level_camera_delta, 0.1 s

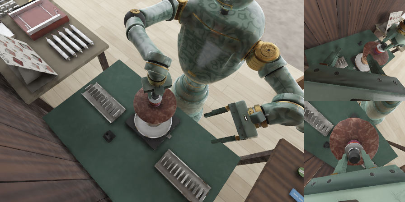R 35 624 329, 1 100 1, 97 -1 25, 42. L 216 521 150, -81 57 -9, -12 -1 99, 80. Base. Camera 1018, 3 90 43, 100 -3 0

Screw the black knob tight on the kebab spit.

R500500500499447500501 L500500500 B500500500
